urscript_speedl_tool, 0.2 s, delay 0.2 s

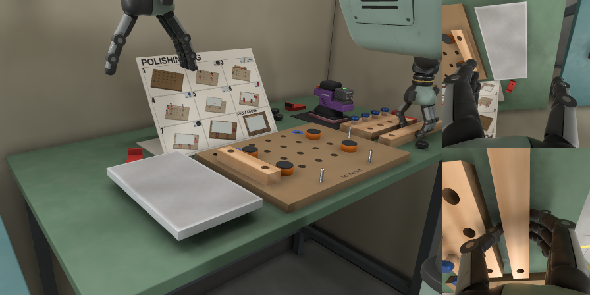R 627 379 1165, 0 100 0, 59 0 -81, 38, tips 0 -28 144, 23 28 146, 0 28 146, -23 28 146. L -129 105 708, 0 100 -1, -89 0 -46, 126, tips 0 76 145, 23 -74 147, 0 -74 147, -23 -74 147. Base. Camera 405, 0 36 93, 100 0 0

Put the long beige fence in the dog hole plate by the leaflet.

speedl(in_tool([0.002, -0.001, -0.087, 0.00, 0.00, 0.00]), a=5) # right
rq_move(210) # right
set_thumb([0.000, 0.000, 0.000]) # right
set_index([0.000, -0.002, -0.005]) # right
set_middle([0.000, 0.000, 0.000]) # right
set_ring([0.000, 0.000, 0.000]) # right
speedl(in_tool([0.000, 0.000, 0.000, 0.00, 0.00, 0.00]), a=5) # left
rq_move(0) # left
set_thumb([0.000, 0.000, 0.000]) # left
set_index([0.000, 0.000, 0.000]) # left
set_middle([0.000, 0.000, 0.000]) # left
set_ring([0.000, 0.000, 0.000]) # left
set_base([0.000, 0.000, 0.00])
